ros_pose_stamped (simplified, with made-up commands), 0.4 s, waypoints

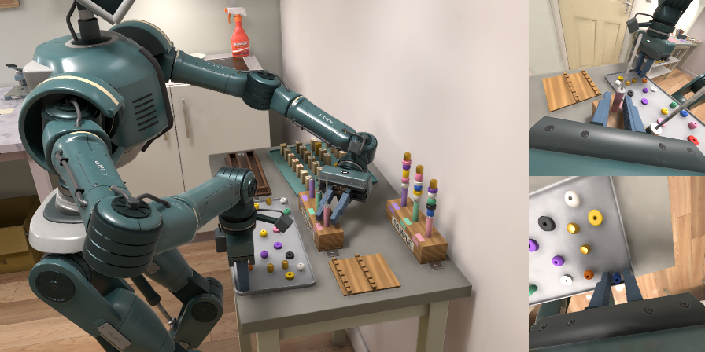R 315 -229 818, 0 0 -100, 12 -99 0, 23. L 485 -87 866, -44 -83 -35, -88 47 0, 22. Base. Camera 423 -1051 1478, -6 88 -47, 100 4 -6
right_pose: {position: {x: 0.3149, y: -0.2290, z: 0.8180}, orientation: {x: -0.998, y: -0.060, z: 0.001, w: 0.000}}
right_gripper: {position: 0.0231}
left_pose: {position: {x: 0.4854, y: -0.0869, z: 0.8660}, orientation: {x: 0.423, y: -0.702, z: 0.293, w: 0.491}}
left_gripper: {position: 0.0224}
base: {forward: 0.0000, left: 0.0000, turn_left: 0.000}

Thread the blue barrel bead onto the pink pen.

right_pose: {position: {x: 0.3149, y: -0.2290, z: 0.8183}, orientation: {x: -0.998, y: -0.064, z: 0.000, w: 0.000}}
right_gripper: {position: 0.0081}
left_pose: {position: {x: 0.4850, y: -0.0875, z: 0.8654}, orientation: {x: 0.423, y: -0.701, z: 0.295, w: 0.493}}
left_gripper: {position: 0.0004}
base: {forward: -0.0001, left: -0.0001, turn_left: 0.000}
